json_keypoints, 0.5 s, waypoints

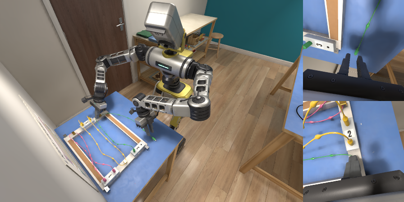R 514 -235 36, 41 -3 -91, -6 -100 0, 0. L 407 126 62, 10 37 -92, -99 8 -7, 19. Base. Camera 736 403 741, -55 -44 -71, -62 79 -1
{"right": {"points": [465.3, -231.9, 145.6, 514.8, -224.9, 36.0, 513.7, -244.9, 36.1]}, "left": {"points": [395.0, 81.0, 173.1, 387.3, 127.4, 61.0, 426.5, 124.3, 63.9]}, "base": [0.0, 0.0, 0.000]}

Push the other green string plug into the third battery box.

{"right": {"points": [465.3, -231.9, 145.6, 514.8, -224.7, 36.0, 513.6, -245.0, 36.1]}, "left": {"points": [387.4, 65.6, 159.5, 377.9, 128.5, 55.9, 416.7, 121.8, 55.7]}, "base": [0.2, 0.0, 0.000]}
